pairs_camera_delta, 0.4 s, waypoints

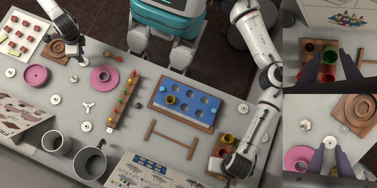R -262 -164 1215, 1 29 96, -6 -95 29, 28. L 289 287 1069, 1 29 96, -98 -18 7, 48. Base. Camera 1185, -1 -29 -96

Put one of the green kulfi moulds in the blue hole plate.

R: position x=+0 y=+0 z=+0 rotation rx=+0.1 ry=+0.0 rz=+0.0 | L: position x=+0 y=+0 z=+0 rotation rx=-0.1 ry=+0.0 rz=+0.0 grip=-23 | base forward=+0 left=+0 turn_left=+0.0
